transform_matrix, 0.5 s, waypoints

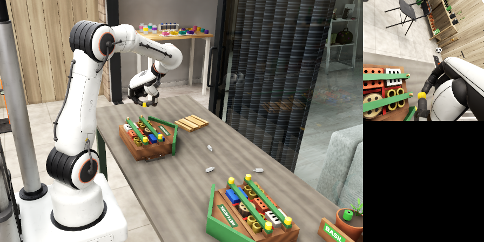R 439 410 140, 23 21 -95, -71 71 -1, 3, tips 24 48 154, 26 81 156, 9 64 89, -14 61 79, -31 59 72. Base. Camera -35 -834 720, 42 79 -44, 89 -45 4
matrix: -0.670 -0.706 0.228 0.439 -0.675 0.708 0.209 0.410 -0.309 -0.014 -0.951 0.140; gripper: 0.003; thumb: 0.024 0.048 0.154; index: 0.026 0.081 0.156; middle: 0.009 0.064 0.089; ring: -0.014 0.061 0.079; little: -0.031 0.059 0.072
base: 0.000 0.000 0.000

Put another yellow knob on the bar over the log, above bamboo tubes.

matrix: -0.672 -0.706 0.224 0.429 -0.671 0.708 0.218 0.433 -0.312 -0.003 -0.950 0.105; gripper: 0.000; thumb: 0.026 0.059 0.149; index: 0.028 0.070 0.151; ring: -0.015 0.061 0.079; little: -0.030 0.059 0.073
